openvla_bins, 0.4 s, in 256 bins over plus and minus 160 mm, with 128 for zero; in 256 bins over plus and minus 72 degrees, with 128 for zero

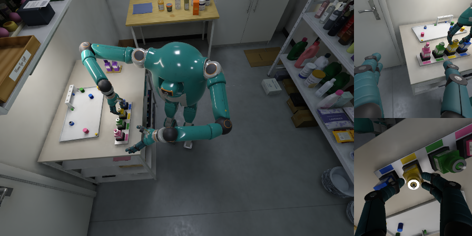R -395 -59 1136, 6 52 85, -31 82 -48, 35, tips 0 -26 145, 12 25 147, -12 26 147. L -231 111 897, -85 15 51, 20 -80 56, 126, tips 0 75 146, 12 -74 147, -12 -74 147. Base. Camera 1874, -5 -52 -85

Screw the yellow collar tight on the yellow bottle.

127 129 128 123 83 55 70 128 128 128 128 128 128 128 128 128 128 128 128 128 128 128 255 128 128 128 128 128 128 128 128 128 128 128 128
